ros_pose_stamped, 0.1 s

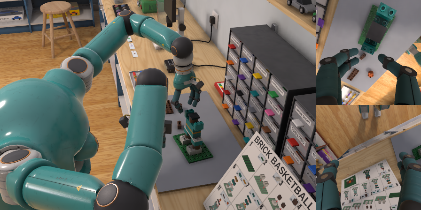R 366 -102 278, 0 1 -100, 9 100 1, 126, tips 0 -75 146, 12 74 147, -12 74 147. L 444 319 167, 9 2 -100, -69 -72 -8, 41, tips 0 30 145, 12 -29 147, -12 -28 147. Base. Camera 446 -827 955, -8 82 -57, 100 9 -1
right_pose: {position: {x: 0.3664, y: -0.1020, z: 0.2778}, orientation: {x: 0.046, y: 0.999, z: 0.004, w: 0.000}}
right_gripper: {position: 0.1261}
right_thumb: {thumb_x: 0.0000, thumb_y: -0.0749, thumb_z: 0.1456}
right_index: {index_x: 0.0115, index_y: 0.0736, index_z: 0.1467}
right_middle: {middle_x: -0.0115, middle_y: 0.0736, middle_z: 0.1467}
left_pose: {position: {x: 0.4439, y: 0.3190, z: 0.1674}, orientation: {x: -0.926, y: 0.373, z: -0.039, w: 0.029}}
left_gripper: {position: 0.0412}
left_thumb: {thumb_x: 0.0000, thumb_y: 0.0297, thumb_z: 0.1454}
left_index: {index_x: 0.0115, index_y: -0.0291, index_z: 0.1468}
left_middle: {middle_x: -0.0115, middle_y: -0.0282, middle_z: 0.1467}
base: {forward: 0.0000, left: 0.0000, turn_left: 0.000}

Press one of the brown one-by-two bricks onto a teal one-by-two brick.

right_pose: {position: {x: 0.3663, y: -0.1019, z: 0.2778}, orientation: {x: 0.046, y: 0.999, z: 0.004, w: 0.000}}
left_pose: {position: {x: 0.4325, y: 0.3452, z: 0.1730}, orientation: {x: -0.962, y: 0.270, z: -0.029, w: 0.024}}
left_gripper: {position: 0.0411}
left_thumb: {thumb_x: 0.0000, thumb_y: 0.0293, thumb_z: 0.1450}
left_index: {index_x: 0.0115, index_y: -0.0288, index_z: 0.1469}
left_middle: {middle_x: -0.0115, middle_y: -0.0287, middle_z: 0.1469}
